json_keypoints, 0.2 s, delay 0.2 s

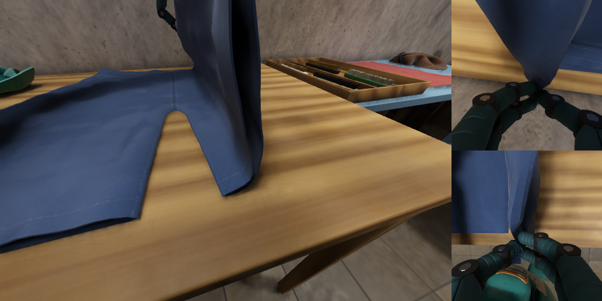R 300 -21 1037, 11 17 -98, 29 -95 -13, 0, tips 0 -15 144, 12 -2 144, -12 -1 145. L 692 103 908, 42 -2 -91, -24 96 -14, 0, tips 0 19 144, 12 3 144, -12 6 144. Base. Head 0 40. Camera 180 0 916, 77 0 -64, 0 -100 0
{"right": {"points": [287.3, -41.0, 1154.8, 297.5, -11.7, 1038.5, 303.3, -30.6, 1035.9], "thumb": [0.0, -15.0, 143.8], "index": [11.5, -2.3, 144.3], "middle": [-11.5, -1.1, 145.3]}, "left": {"points": [642.3, 106.0, 1017.4, 690.0, 112.7, 907.1, 694.9, 93.5, 909.8], "thumb": [0.0, 19.1, 143.6], "index": [11.5, 3.0, 143.7], "middle": [-11.5, 5.5, 143.8]}, "base": [0.0, 0.0, 0.000], "head": [0.001, 0.699]}

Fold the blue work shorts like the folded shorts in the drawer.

{"right": {"points": [286.8, -40.4, 1155.2, 297.1, -11.1, 1038.9, 302.9, -30.1, 1036.3], "thumb": [0.0, 8.0, 131.8], "index": [11.5, -17.6, 135.2], "middle": [-11.5, -19.1, 134.9]}, "left": {"points": [642.2, 106.8, 1017.4, 690.0, 113.3, 907.1, 694.9, 94.1, 909.9], "thumb": [0.0, -2.8, 133.6], "index": [11.5, 16.9, 135.6], "middle": [-11.5, 20.8, 134.1]}, "base": [-18.4, 63.7, 0.000]}
